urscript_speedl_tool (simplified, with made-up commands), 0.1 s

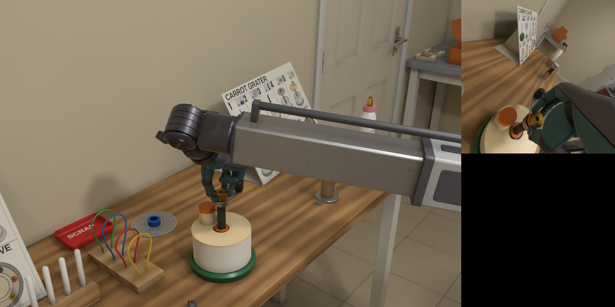R -31 566 959, -2 100 1, 67 1 74, 22, tips 15 29 121, 24 66 122, 6 65 122, -8 29 64, -17 31 56. Base. Camera 1635, -1 44 90, 100 2 0

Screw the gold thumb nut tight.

speedl(in_tool([0.000, 0.000, 0.000, -0.01, 0.00, 0.07]), a=5)
rq_move(237)
set_thumb([0.000, 0.000, 0.000])
set_index([0.000, 0.000, 0.000])
set_middle([0.000, 0.000, 0.000])
set_ring([0.000, 0.000, 0.000])
set_little([0.000, 0.000, 0.000])
set_base([0.000, 0.000, 0.00])
